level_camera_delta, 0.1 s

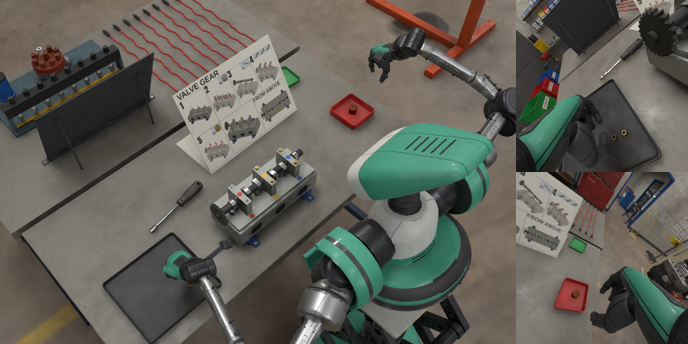R 362 1154 1270, 0 100 0, -43 0 90, 23, tips 15 21 125, 15 73 125, 6 44 74, -10 40 66, -21 39 59. L -222 1339 661, 1 100 1, 71 0 -70, 8, tips 17 -30 106, 18 -63 108, 7 -44 75, -10 -40 66, -21 -39 60. Base. Camera 1404, -1 80 61, 100 2 0

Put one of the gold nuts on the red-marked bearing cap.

R500500500500500500499t500500500i500500500m500500500r500500500l501500500 L496531494500500501501t500500500i500500500m500500500r500500500l500500500 B500500500
